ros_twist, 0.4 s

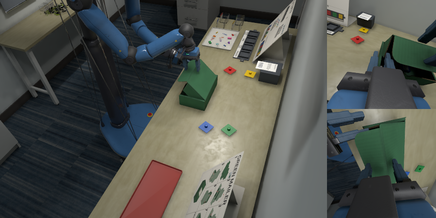R 527 5 998, 13 0 -99, 99 3 13, 61. L 498 109 944, 95 7 -32, 9 -99 7, 22. Base. Camera 968 -1069 1923, -36 58 -73, 89 44 -8

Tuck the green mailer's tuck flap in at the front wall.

right_twist: {linear: {x: 0.001, y: -0.005, z: -0.003}, angular: {x: 0.00, y: 0.00, z: 0.00}}
right_gripper: {position: 0.061}
left_twist: {linear: {x: 0.073, y: 0.137, z: 0.068}, angular: {x: 0.53, y: 0.24, z: -0.03}}
left_gripper: {position: 0.037}
cmd_vel: {linear: {x: 0.000, y: 0.000}, angular: {z: 0.000}}
